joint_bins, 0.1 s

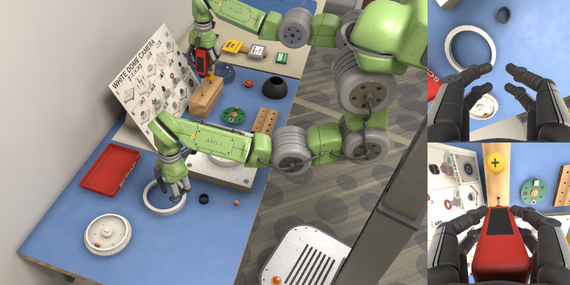R joints -14 48 22 33 134 129 -45, 667 -48 212, 0 0 -100, -98 -22 0, 33, tips 19 -23 146, 18 25 146, -18 26 146, -18 -25 146. L joints 30 -16 71 51 50 -134 3, 441 406 130, 0 0 -100, -96 28 0, 19, tips 18 18 146, 18 -18 146, -18 -18 146, -18 18 146. Torso joints 830. Base. Camera -27 900 1042, 38 -57 -72, -82 -57 2

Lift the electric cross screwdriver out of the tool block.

125 117 137 134 124 134 127 37 128 128 128 128 128 128 128 128 128 128 128 128 128 128 128 128 128 128 128 40 128 128 128 128 128 128 128 128 128 128 128 128 128 128 128 128
